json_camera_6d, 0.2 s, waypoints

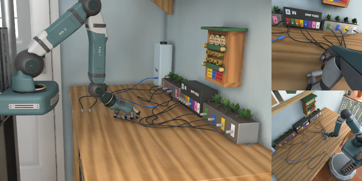R -44 136 1558, 8 71 70, 98 6 -17, 37, tips 17 14 108, 15 87 106, 6 43 72. Base. Camera 479, 2 -97 -22
{"arm": {"position": [-0.044, 0.136, 1.558], "rotation": [0.160, -0.701, 0.695, 0.984, 0.056, -0.170], "gripper": 0.037, "thumb": [0.017, 0.014, 0.108], "index": [0.015, 0.087, 0.106], "middle": [0.006, 0.043, 0.072]}, "base": [0.000, 0.000, 0.000]}

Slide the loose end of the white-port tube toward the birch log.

{"arm": {"position": [-0.044, 0.135, 1.557], "rotation": [0.156, -0.697, 0.700, 0.985, 0.053, -0.167], "gripper": 0.039, "thumb": [0.014, 0.007, 0.106], "index": [0.016, 0.080, 0.107], "middle": [0.006, 0.044, 0.074]}, "base": [0.000, 0.000, 0.001]}
